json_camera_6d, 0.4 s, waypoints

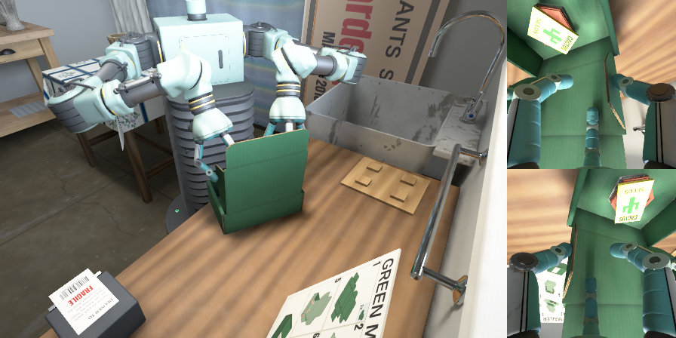R -60 3 692, 34 90 27, 93 -37 8, 58, tips 0 -37 147, 31 18 147, -33 18 147. L 83 -30 737, -2 99 15, 87 -6 49, 57, tips 0 37 146, 31 -18 147, -32 -17 147. Base. Camera 1362, 0 -80 -60
{"right": {"position": [-0.060, 0.003, 0.692], "rotation": [-0.175, -0.223, 0.959, 0.925, -0.370, 0.082], "gripper": 0.058, "thumb": [0.000, -0.037, 0.147], "index": [0.031, 0.018, 0.147], "middle": [-0.033, 0.018, 0.147]}, "left": {"position": [0.083, -0.030, 0.737], "rotation": [-0.494, -0.142, 0.857, 0.869, -0.061, 0.491], "gripper": 0.057, "thumb": [0.000, 0.037, 0.146], "index": [0.031, -0.018, 0.147], "middle": [-0.032, -0.017, 0.147]}, "base": [0.000, 0.000, 0.000]}

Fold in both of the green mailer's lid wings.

{"right": {"position": [-0.083, -0.026, 0.682], "rotation": [-0.308, -0.206, 0.929, 0.867, -0.463, 0.185], "gripper": 0.055, "thumb": [0.000, -0.033, 0.147], "index": [0.031, 0.018, 0.147], "middle": [-0.031, 0.018, 0.147]}, "left": {"position": [0.097, -0.072, 0.738], "rotation": [-0.352, -0.190, 0.917, 0.929, 0.047, 0.366], "gripper": 0.057, "thumb": [0.000, 0.034, 0.146], "index": [0.031, -0.018, 0.147], "middle": [-0.034, -0.019, 0.147]}, "base": [0.000, 0.000, 0.000]}
